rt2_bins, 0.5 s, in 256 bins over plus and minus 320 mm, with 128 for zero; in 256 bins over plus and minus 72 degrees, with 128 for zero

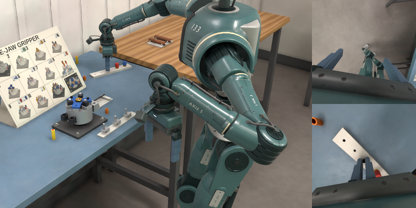R 469 -557 27, 0 0 -100, 12 -99 0, 9. L 232 420 238, -1 -1 -100, 58 -82 0, 110. Base. Camera 273 1456 945, -2 -87 -48, -100 1 3

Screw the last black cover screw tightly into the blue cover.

0 128 129 145 128 128 129 237 128 128 128 128 128 128 0 128 128 128
